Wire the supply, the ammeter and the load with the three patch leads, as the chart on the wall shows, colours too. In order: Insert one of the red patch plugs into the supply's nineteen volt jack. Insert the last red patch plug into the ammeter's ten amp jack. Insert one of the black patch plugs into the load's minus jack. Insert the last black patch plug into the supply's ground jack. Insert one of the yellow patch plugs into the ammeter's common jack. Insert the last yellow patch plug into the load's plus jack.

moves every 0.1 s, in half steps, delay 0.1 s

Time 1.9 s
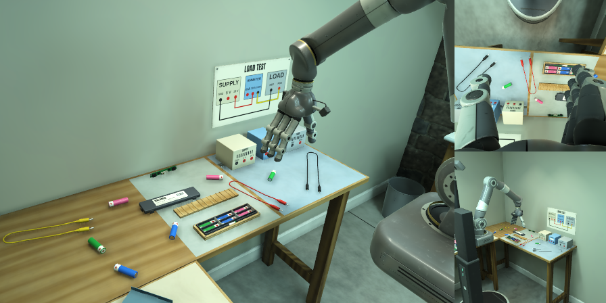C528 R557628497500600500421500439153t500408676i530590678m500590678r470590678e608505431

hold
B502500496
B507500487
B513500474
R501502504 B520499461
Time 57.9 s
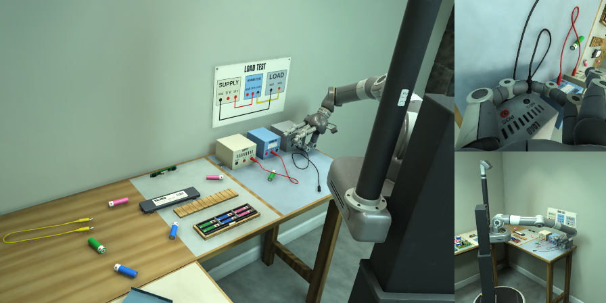C528 R592686604449577462439436454004t500484659i530610668m500511661r470610668e643594541

hold
hold
R497502505
R493506509
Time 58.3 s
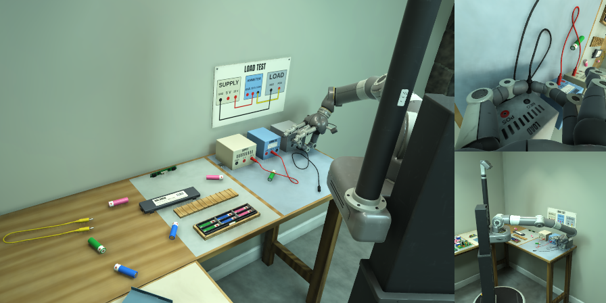C528 R591686604449577462439436454004t500484659i530610668m500511661r470610668e643594541

R491506511
R493502511
R495502509
R495502505
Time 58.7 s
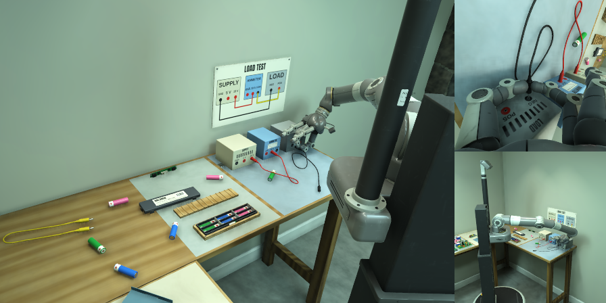C528 R590687607449577462439436454004t500484659i530610668m500511661r470610668e639598542

R497500505
R499498504
R498500502
hold
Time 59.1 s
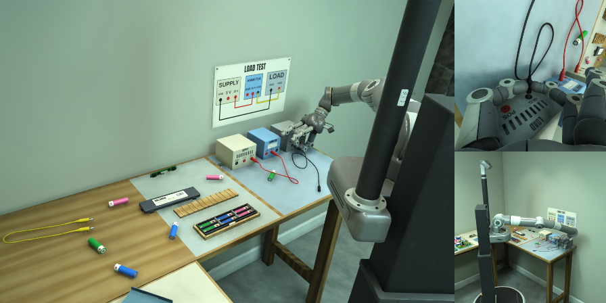C528 R589687608449577462439436454004t500484659i530610668m500511661r470610668e637600542

hold
hold
Rt500507496i500502499m500489494r500501499
Rt500513492i500499500m500480487r500499500
R498498502t500519487i500496502m500471478r500495503
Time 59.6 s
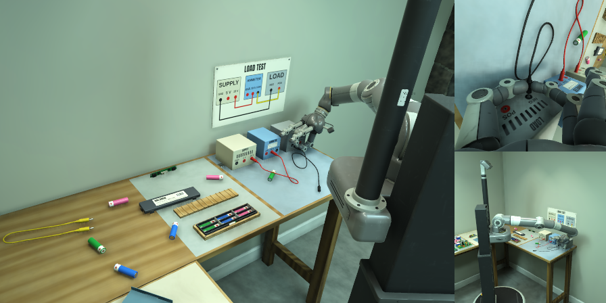C528 R589687608449577462439436454004t500484659i530610668m500511661r470610668e636600542

R497498505t500520486i500494503m500470477r500492505
R497500505i500492505r500492505
R497500505t500521485i500492505m500470477r500492505
R497500505i500492504r500492505
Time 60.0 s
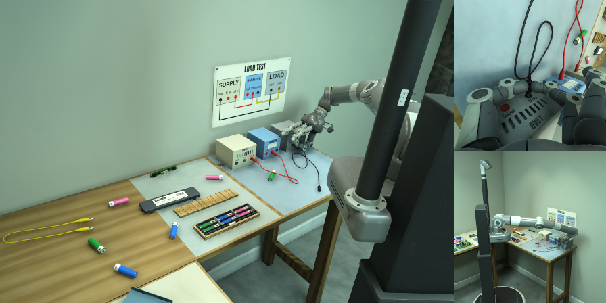C528 R589686608449577462439436454004t500484659i530605671m500511660r470608669e635601542

R495502505
R495502505i500496502r500492505
R495500507i500497501
R493500507
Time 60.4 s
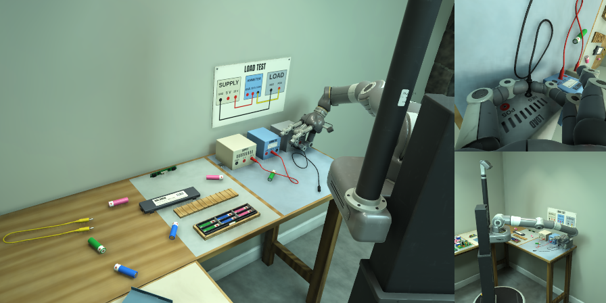C528 R588686609448576461439436454004t500484659i530597675m500511660r470607670e634603542

R491500507i500498501r500494504
R491500507
R491500507
R489498510m500470478r500497502
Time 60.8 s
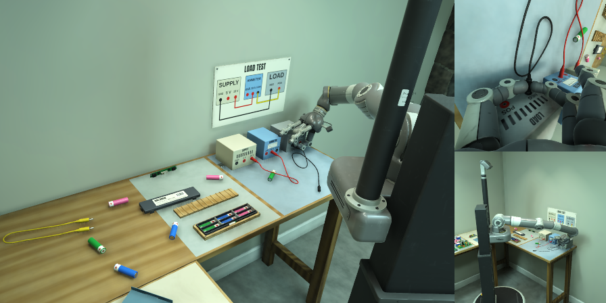C528 R588686610448576461439436454003t500484659i530595676m500510660r470607671e631605542

R489498510
hold
R493498505r500498501
hold
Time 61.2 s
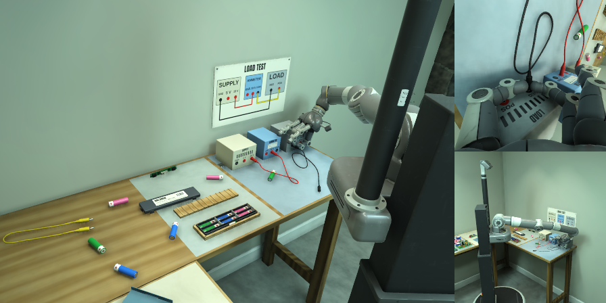C528 R587686611449577462439436454003t500484660i530595676m500510661r470608670e626609542

hold
Rr500496502
hold
Rr500494503
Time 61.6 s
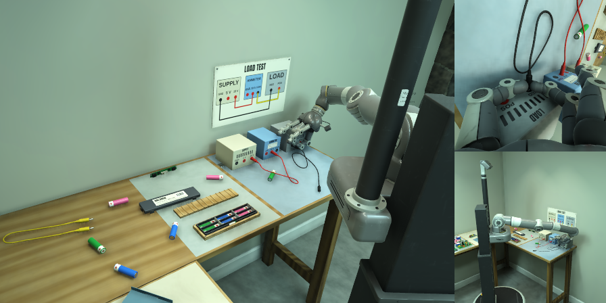C528 R586686611449577462439436454003t500484660i530595676m500510661r470608670e625610542

Rr500493504
Rt500520485i500499500m500472479r500492505
R498498500t500517488i500498501m500477484r500492505
R500500500t500512492m500484490r500495503
Rt500504498i500501500m500494497r500499500
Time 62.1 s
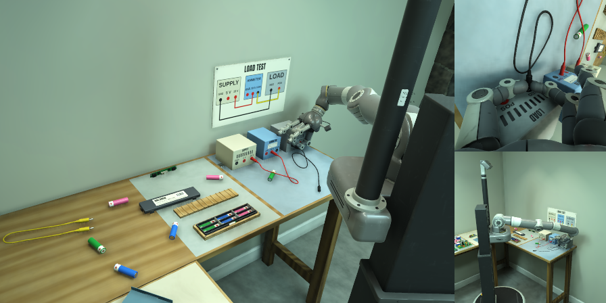C528 R586686611449577462439436454003t500484660i530594677m500510661r470607670e626610542

Rt500499500m500501500r500501499
Rt500498500m500502500r500500499
Rt500496500m500504500r500499500
Rt500495500m500505500r500499501
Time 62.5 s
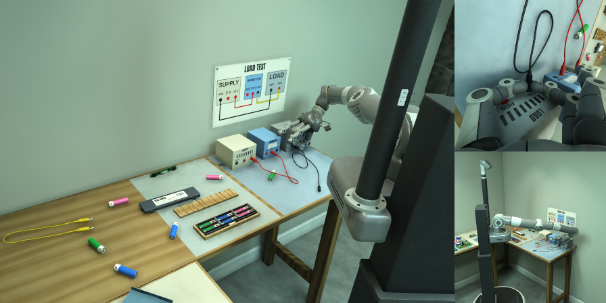C528 R586686611449577462439436454005t500483660i530595677m500511661r470608669e626609542

Rt500495499i500515492m500506499r500508495
Rt500497498i500517491m500504499r500511493
Ri500518489m500502499r500514489
Rt500500499i500514490r500510492
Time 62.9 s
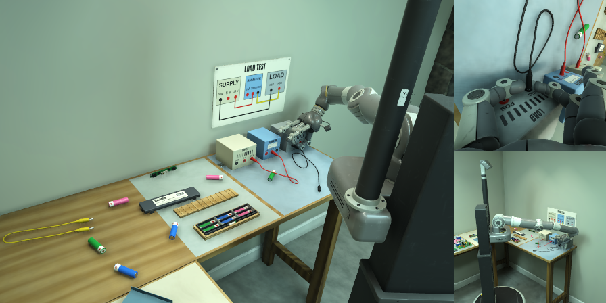C528 R586686611449577462438436454015t500478658i530608670m500517660r470616664e626609542

R502498498t500501499i500512491
R507500491i500511492r500503497
R514502482
R517502475t500503500i500503497r500501499
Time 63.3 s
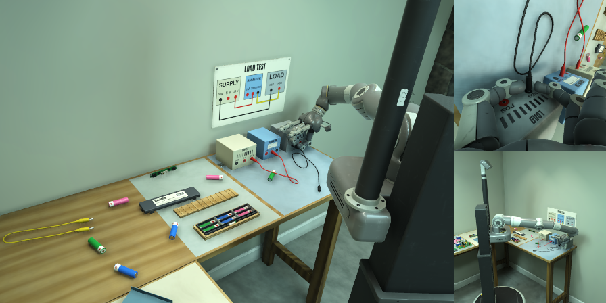C528 R587687610449577462438436454015t500479657i530623659m500517660r470623658e629606542

R518500471
R513500476i500502498
Ri500504496
R502500500
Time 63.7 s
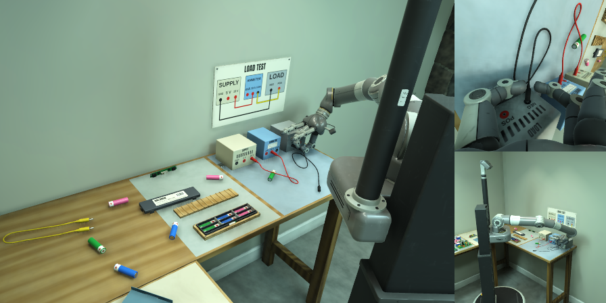C528 R590687604449577462438436454013t500481657i530622660m500517660r470625657e641596541

R500500500i500504496
Rt500504500i500503497m500495500
hold
Rt500504500m500495500
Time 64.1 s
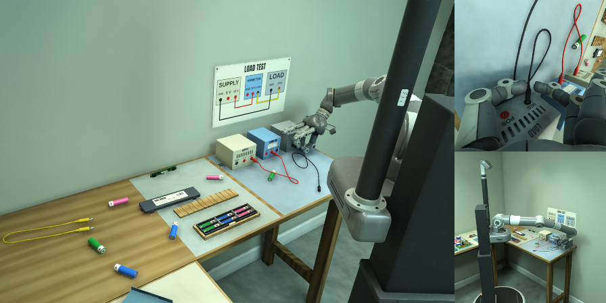C528 R591687605449577462439436454009t500483657i530622660m500515660r470625657e641596541

Rt500504500i500503497m500495500
Rm500495500
Rt500504500m500495500
Rt500499500m500499499
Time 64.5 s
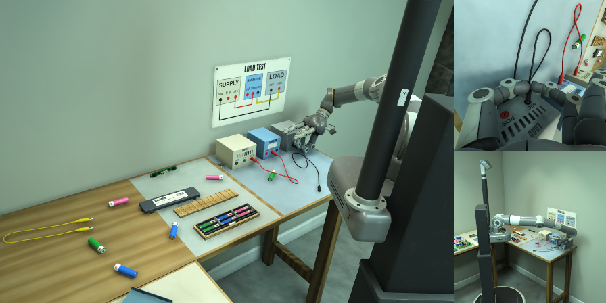C528 R591687605449577462439436454000t500486658i530621661m500509660r470625657e641596541

Rt500500499i500501499m500499498r500495505
R498500502t500502499i500499501m500497498r500493506
R497500505i500498502r500493506
R497500506i500498501r500495504
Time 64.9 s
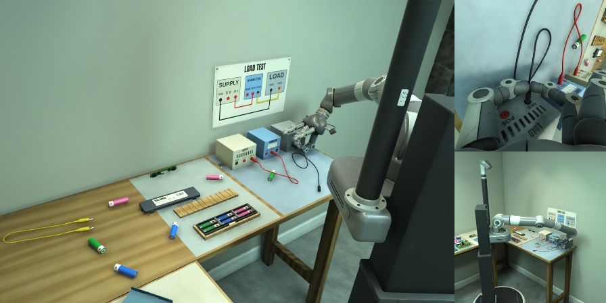C528 R590687605449577462439436454000t500486658i530619662m500508659r470620661e641596541

R495498507r500495504
R493498507i500499501
R491496509i500495503r500497502
R488496512
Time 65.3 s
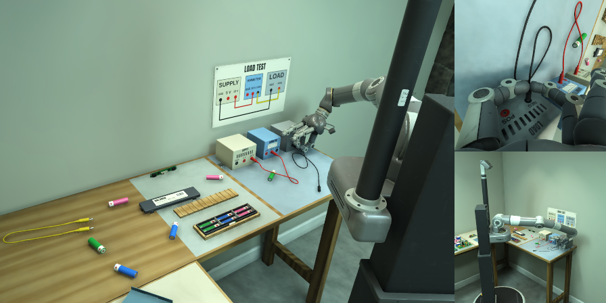C528 R590687606449577462438436454000t500486658i530618663m500509660r470615665e639597542

R484496512i500497502m500496498
R482494515i500498502r500498501
R486494512r500497502
R484492514
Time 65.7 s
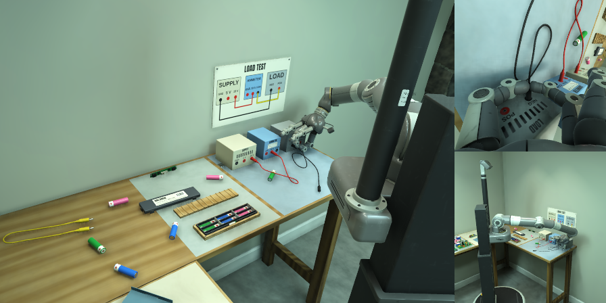C528 R589687607449577461438436454000t500486658i530613666m500508660r470612666e636600542

Ri500500499m500497498
R482494513
hold
Ri500499500
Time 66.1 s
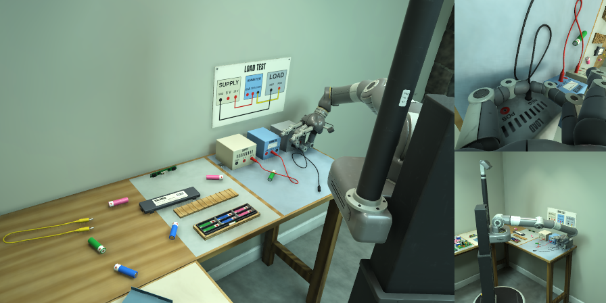C528 R589687607450577461438436454000t500486659i530611667m500508660r470611668e635600542

hold
R484494512
R487496510
R495498505
R498498502t500501499m500498499
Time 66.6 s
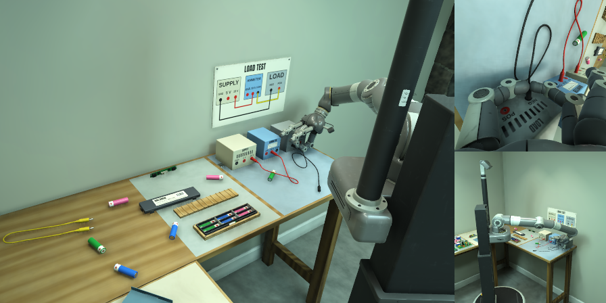C528 R589687607449577461438436454000t500486659i530610667m500508660r470611668e636600542

Rt500500501m500499500
Rt500498500m500502500
R498498502t500497500m500503500
Rt500495500m500505500
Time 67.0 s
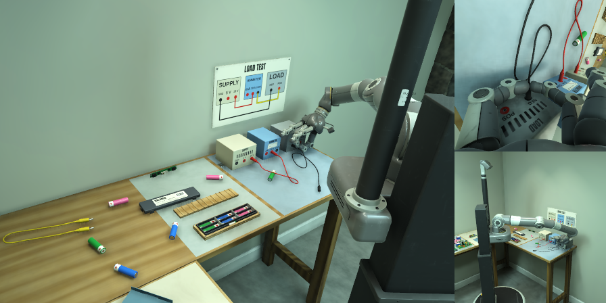C528 R589687607449577461438436454000t500485659i530610667m500509660r470611668e637599542

Rt500494500i500504497m500507500r500504497
Rt500493500i500509494r500509494
Rt500496500i500511492r500511492
R498500500t500500499i500510493r500509493
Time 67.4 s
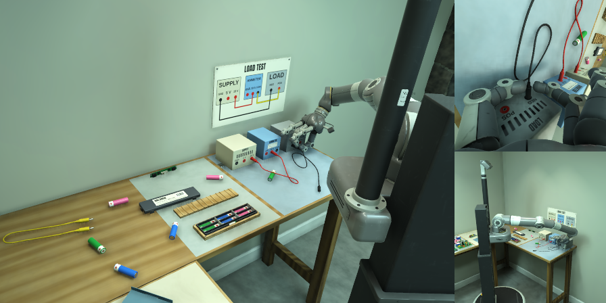C528 R589687607449577462439436454013t500480658i530616664m500516660r470617664e637599542

Ri500506495r500505495
R500500500t500502500i500504497
Rr500503497
hold
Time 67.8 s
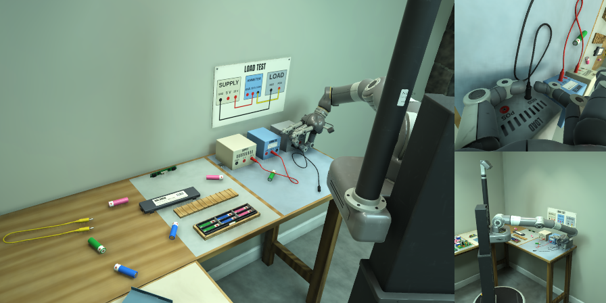C528 R589687607449577462439436454013t500480658i530623658m500516660r470621661e637599542

Rr500505496
Rr500505496
R506492499502502498500
R516476500503508495500r500501499e544458494
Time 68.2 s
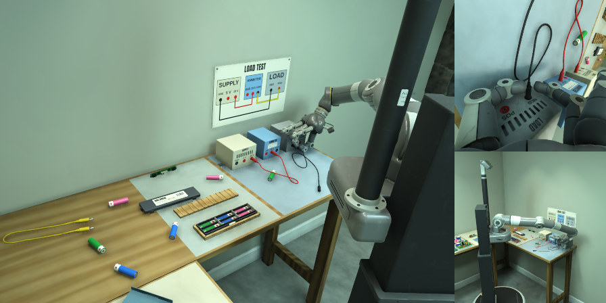C528 R589687607449577462438436454013t500481658i530625657m500516660r470624658e637599542

R520468495505516493500t500499500m500501500r500501499
R514472488507522489500
R508476483506524487500r500502498
R505474479508528487500
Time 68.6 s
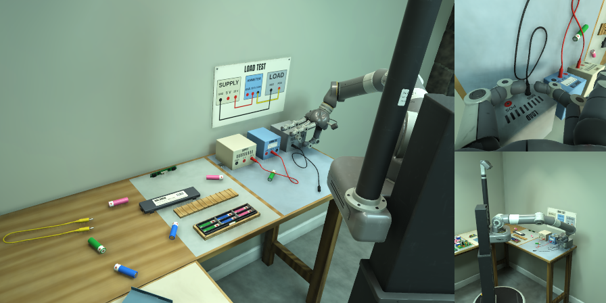C528 R593681606451582472428443460014t500480658i530625657m500517660r470623659e649585539

R505472475508536483500
R504470469507542479500
R502472467507544475500
R499472464504550473500r500503497
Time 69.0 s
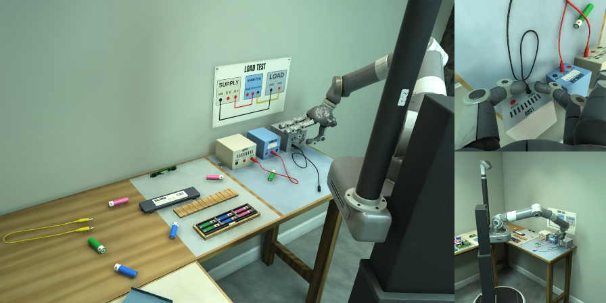C528 R594675600458590490412457481014t500480658i530625657m500517660r470623659e657564531

R500472460502558473500
R502476457499564476500
R502480455495570480500
R502488453494574487500
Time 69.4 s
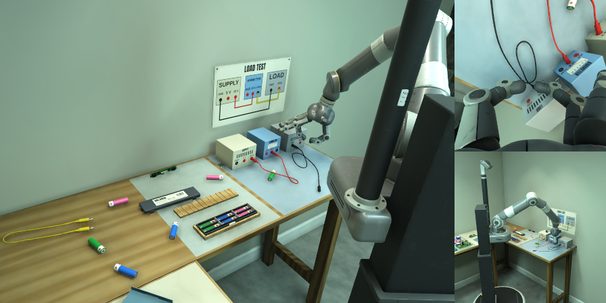C528 R594670592476597506406475524014t500480658i530625657m500517660r470622659e646540522

R503494451497578492500
R505498449497580494500
R503500449495580497500
R503500451495578497500
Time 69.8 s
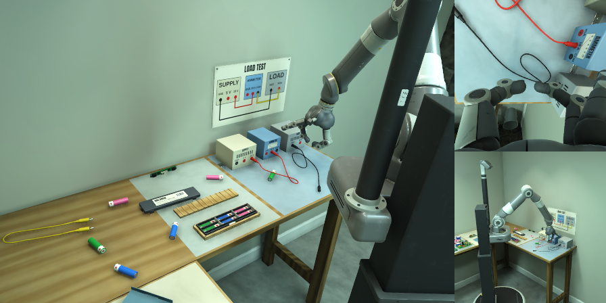C528 R595669581488598514436481575014t500480658i530625657m500517660r470622659e630525514

R503500451495578497500
R503498449496580499500
R503500449496580499500
R503500451494578499500
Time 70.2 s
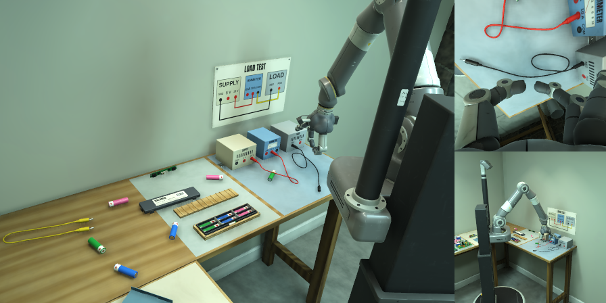C528 R596668570498599516492484598014t500480658i530625657m500517660r470622659e613519506

R504500453494578499500
R506502453496578501500
R503502451496578501500
R505504451496580501500
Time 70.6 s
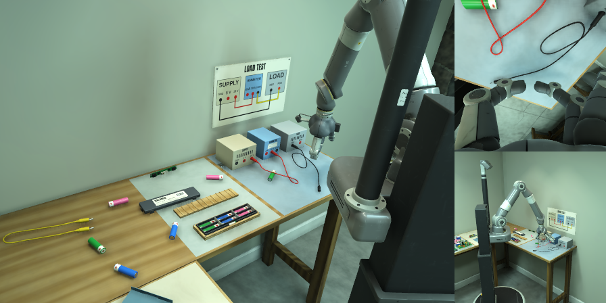C528 R597669560505599512543487589014t500480658i530625657m500517660r470622659e600517499

R506510453498580500500
R506518453498578500500
R504522453498578500500
R504526453498578500500
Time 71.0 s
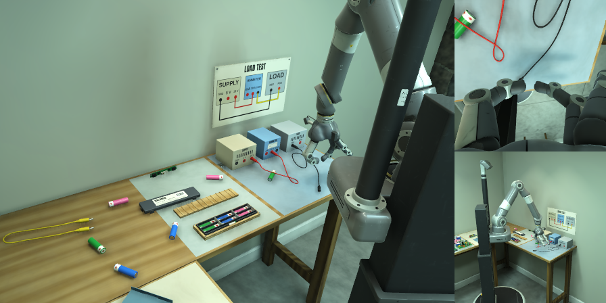C528 R599671548510599504591489540014t500480658i530625657m500517660r470622659e591517495

R506530455500574500500
R507528461500562500500
R504520471500546500500
R502510484500526500500
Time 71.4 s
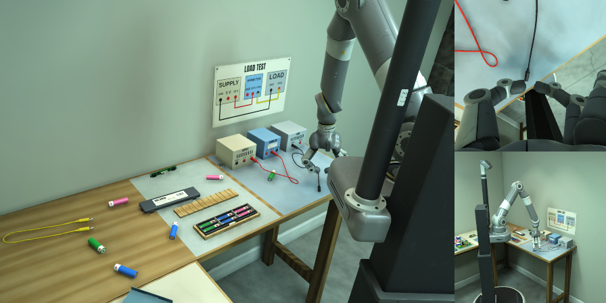C528 R599677539510599499599490493014t500480658i530625657m500517660r470622659e584520495

hold
hold
R500500500
R500500500500500500500
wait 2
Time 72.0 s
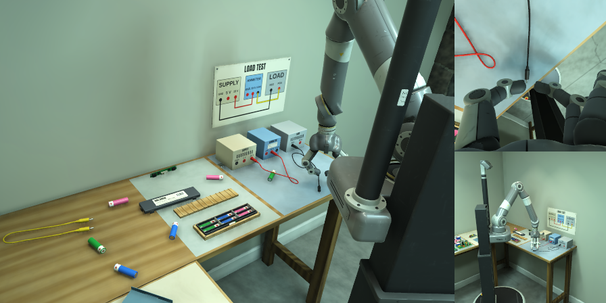C528 R600678537510599498598489481014t500480658i530625657m500517660r470622659e582521495

R500518500
R500538500
R500548500
R500550500
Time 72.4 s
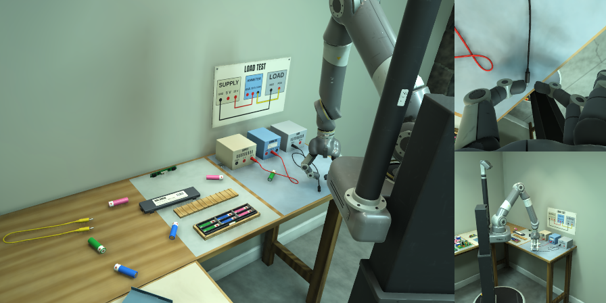C528 R600684537511599498598489481014t500480658i530625657m500517660r470622659e582524498

R500546498
R500536498
R500520500
hold
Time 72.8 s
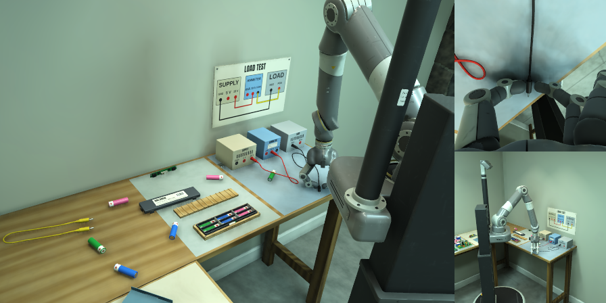C528 R600693537511599498598489481014t500480658i530625657m500517660r470622659e581531506

hold
Rt500504500m500495500r500502498
Rt500505500
Rt500505500m500495500
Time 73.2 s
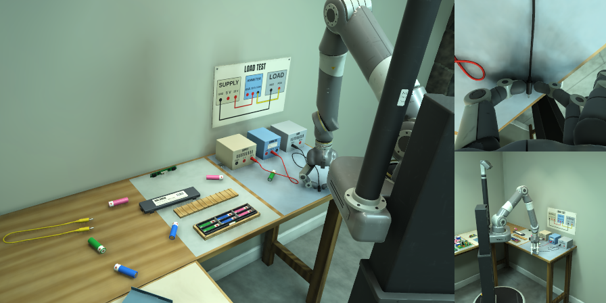C528 R600693537510599498598489481011t500481658i530625657m500516660r470622660e582531507

Rt500504500m500494500r500503497
Rt500504500m500494500
Rt500500499m500498498r500503497
Rt500502498i500497503m500495496r500501499
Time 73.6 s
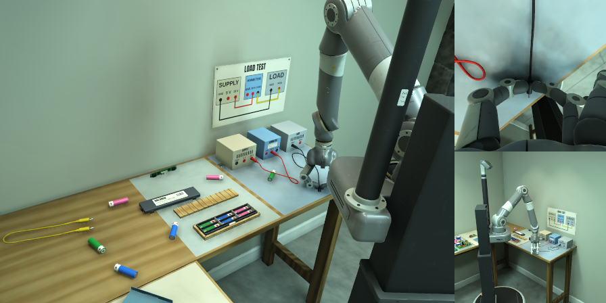C528 R600693537510599498598490481004t500485659i530625657m500512662r470621660e582531507

Ri500494505r500498501
Rt500504498i500493506m500494497r500497502
R500496500i500493506m500493497r500496503
R500490500t500505497i500492506r500498502
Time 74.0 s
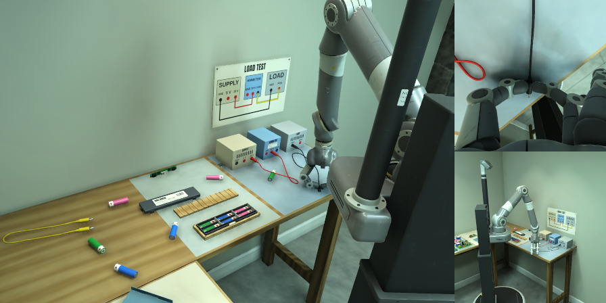C528 R600693537510599498598489481004t500484658i530620661m500512660r470616665e582531507

R500482500i500492506m500492496r500498501
R500474500r500498501
R502472500i500493505r500497502
R502474500i500494504r500493504
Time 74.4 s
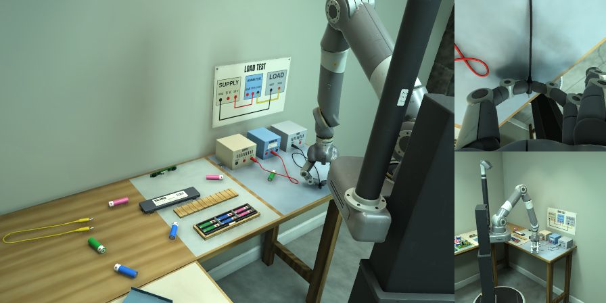C528 R599689537510599498598490481004t500484658i530611668m500512660r470611668e582528504

R500484500
hold
R500500500r500494503
hold
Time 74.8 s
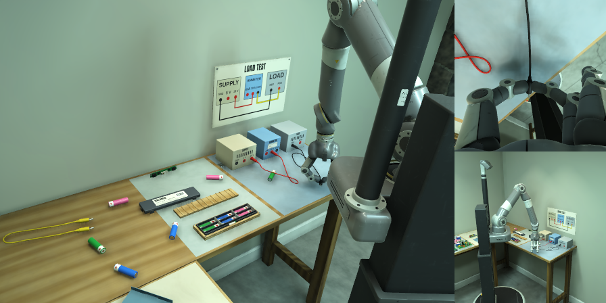C528 R600686537510599498598490482004t500484658i530606672m500512660r470604672e582526501

R500496500500498500500i500498501r500494503
R496484501500486500500t500504498m500493497r500495502
R494468501500472500500i500499500m500494497
R490446501500456500500t500503498m500495497r500499500
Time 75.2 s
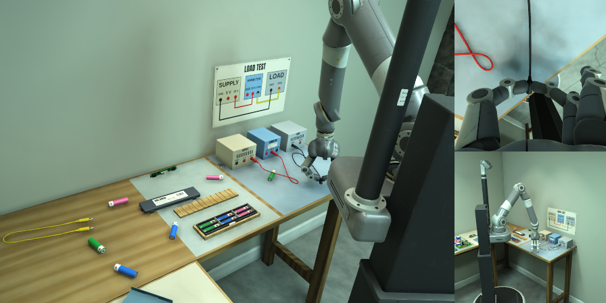C528 R599683537510599499599490489004t500484658i530604673m500511661r470597675e582525500

R486432502500442500500m500495498r500504498
R484426502500434500500m500496498r500506497
R484424502498432498500r500507496
R484422504498432498500i500502499r500506497
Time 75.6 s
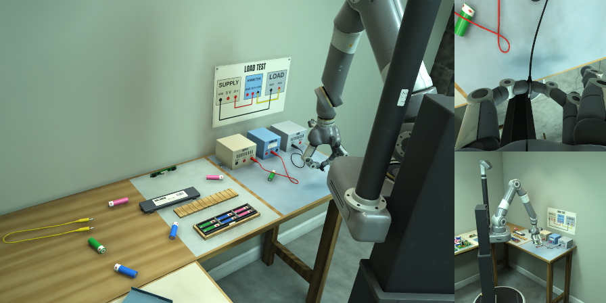C528 R596670538510599503596490528004t500484658i530604672m500512661r470599674e588514488

R484422502500432500500i500503498r500506497
R484424502500432500500i500504498
R484426504500432500500i500503498r500503498
R478432505500434498500
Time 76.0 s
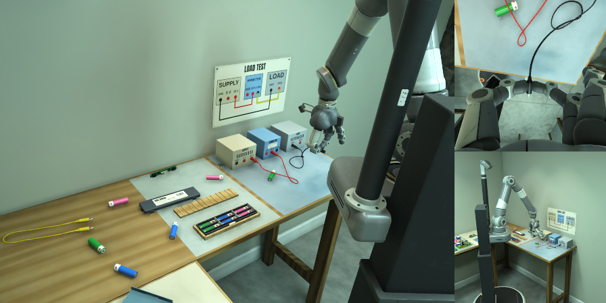C528 R592650539506599509563489577004t500484658i530607670m500512661r470607670e600505475

R472442502500434498500i500502498r500502499
R462456499500432500500r500502499
R456468500500432500500
R448482501502434500500
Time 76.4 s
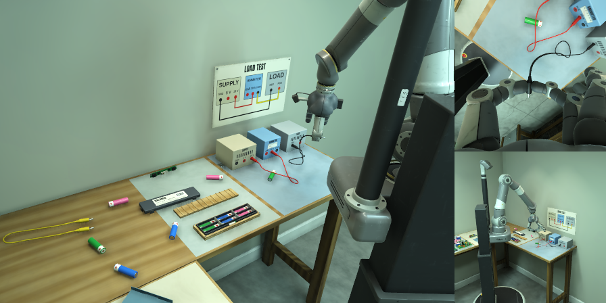C528 R585639539502599512515488598004t500484658i530609668m500512661r470609669e609501466

R439494498502432500500
R433506495502432500500
R429516496502434502500
R425520496503432504500
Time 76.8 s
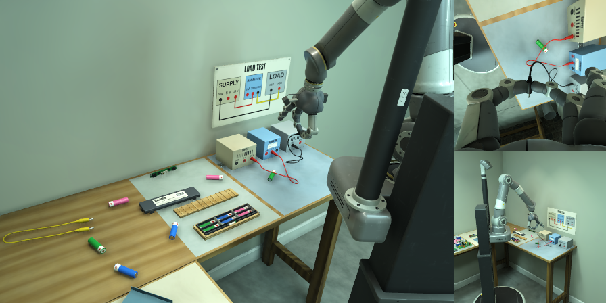C528 R571638539496599513463487592004t500484658i530610668m500512661r470609669e608501466

R425522496503432504500
R427524498505432505500
R429530500503432506500
R441544510503434508500
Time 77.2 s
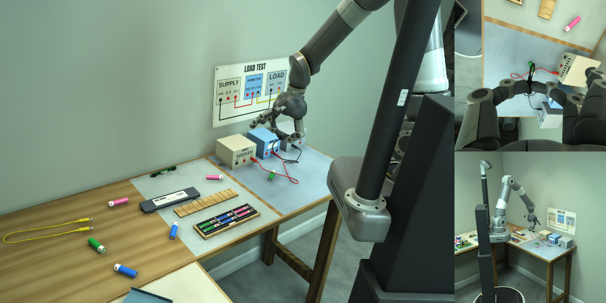C528 R554643538487599511422483560004t500484658i530610668m500512661r470609669e603504473

R452560521503434510500
R459572526504432512500
R462576530502432512500
R462578532500434512500
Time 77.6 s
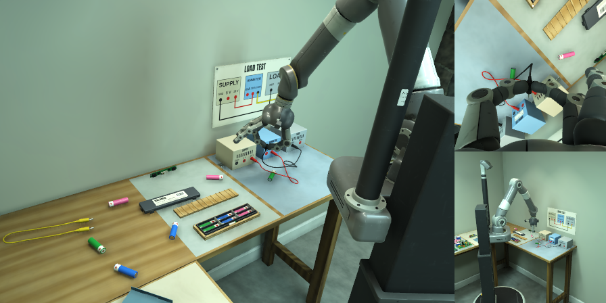C528 R543657542478597503403477512004t500484658i530610668m500512661r470609669e599511490

R462578530500434512500
R464578529498434512500
R464574529497436510500
R468564529497448508500
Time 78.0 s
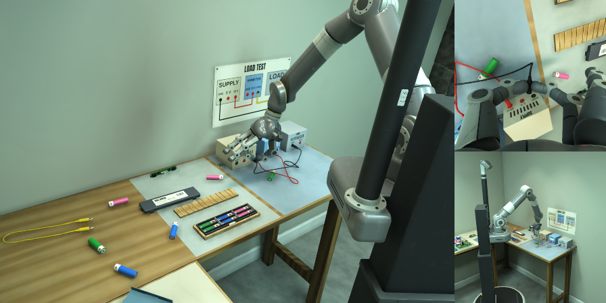C528 R534674548472595488412470464004t500484658i530610668m500512661r470609669e602529515

R473552524497462506500
R477538523499478504500
R481524523
R490512514502500500500
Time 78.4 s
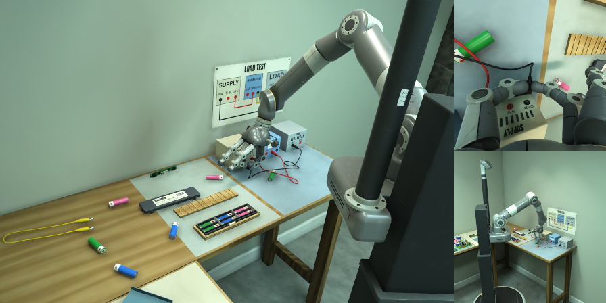C528 R528685554473594479425465444004t500484658i530610668m500512661r470609669e601547527

hold
hold
hold
R500500500
